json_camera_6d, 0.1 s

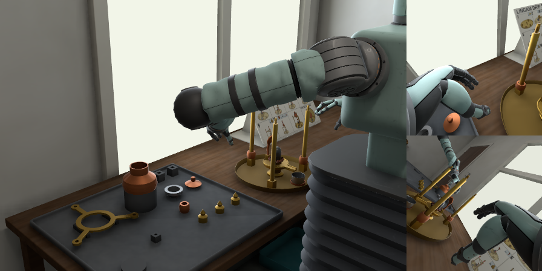R 447 -55 1663, -62 77 17, -76 -53 -37, 81, tips 13 -9 103, 20 89 104, 5 89 105. L 66 13 1466, 43 63 64, 64 28 -71, 46, tips 12 -10 105, 20 -68 105, 5 -69 106. Base. Camera 698, 0 -93 -36
{"right": {"position": [0.447, -0.055, 1.663], "rotation": [0.190, 0.357, -0.915, -0.763, -0.533, -0.366], "gripper": 0.081, "thumb": [0.013, -0.009, 0.103], "index": [0.020, 0.089, 0.104], "middle": [0.005, 0.089, 0.105]}, "left": {"position": [0.066, 0.013, 1.466], "rotation": [0.633, -0.720, 0.285, 0.642, 0.283, -0.712], "gripper": 0.046, "thumb": [0.012, -0.010, 0.105], "index": [0.020, -0.068, 0.105], "middle": [0.005, -0.069, 0.106]}, "base": [0.000, 0.000, 0.000]}

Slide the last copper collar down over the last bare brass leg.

{"right": {"position": [0.447, -0.055, 1.663], "rotation": [0.189, 0.356, -0.915, -0.763, -0.533, -0.365], "gripper": 0.081, "thumb": [0.013, -0.010, 0.103], "index": [0.020, 0.089, 0.104], "middle": [0.005, 0.089, 0.105]}, "left": {"position": [0.043, 0.011, 1.420], "rotation": [0.633, -0.701, 0.329, 0.660, 0.265, -0.703], "gripper": 0.046, "thumb": [0.013, -0.010, 0.105], "index": [0.020, -0.068, 0.106], "middle": [0.005, -0.069, 0.106]}, "base": [0.000, 0.000, 0.000]}
